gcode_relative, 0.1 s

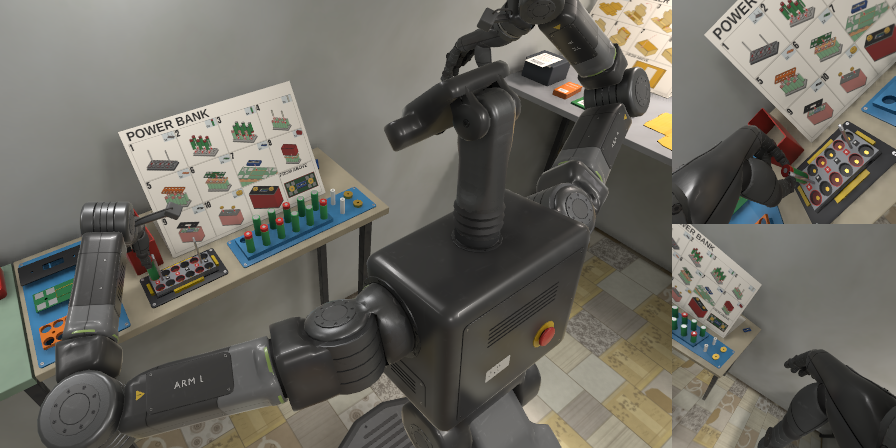R 360 -298 339, 0 0 -100, 100 0 0, 96, tips 15 -12 123, 21 106 124, 4 106 125, -13 107 122, -28 104 102. L 545 387 78, 0 0 -100, -98 18 0, 5, tips 15 -33 124, 16 -61 125, 7 -45 63, -10 -43 56, -22 -42 51. Base. Camera -220 412 761, 62 -40 -67, -56 -83 -2

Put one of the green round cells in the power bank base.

T2 G91 G1 X-0.1 Y-0.1 Z-1.7 A0.0 B0.0 C0.0 S0.0
